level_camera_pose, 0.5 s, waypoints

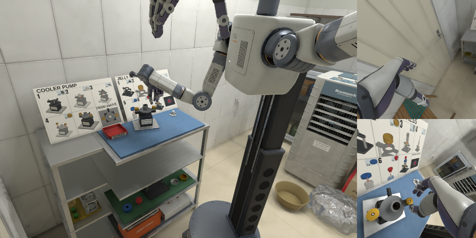R -119 499 1163, 0 100 0, 42 0 91, 30, tips 15 24 124, 24 70 125, 6 69 125, -10 40 66, -22 39 60. L 25 30 377, 0 100 0, 98 0 22, 96, tips 15 12 123, 21 -106 124, 4 -106 125, -13 -107 122, -28 -104 102. Camera 676, 3 47 88, 100 -6 0
R470625541500600500542500591030t500500500i500500500m500500500r500500500l500500500 L506508344500600500598500522096t500500500i500500500m500500500r500500500l500500500

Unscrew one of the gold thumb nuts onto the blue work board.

R470633541500600500543500590031 L506507344
